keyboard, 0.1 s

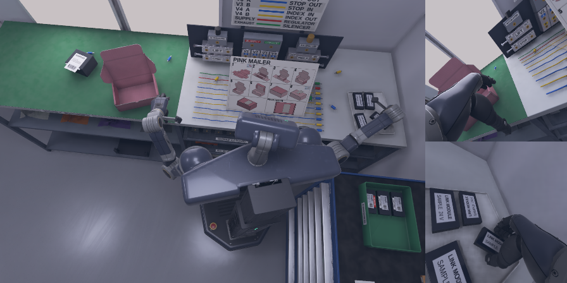R 877 1265 654, 0 100 0, 76 0 64, 57, tips 15 11 124, 21 83 126, 4 83 125, -12 83 122, -27 85 109. L -239 1150 648, 1 96 26, -2 26 -96, 96, tips 14 12 123, 21 -106 124, 4 -106 125, -12 -107 122, -28 -103 103. Base. Camera 2140, -1 92 38, 100 1 0

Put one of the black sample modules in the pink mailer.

R> x1
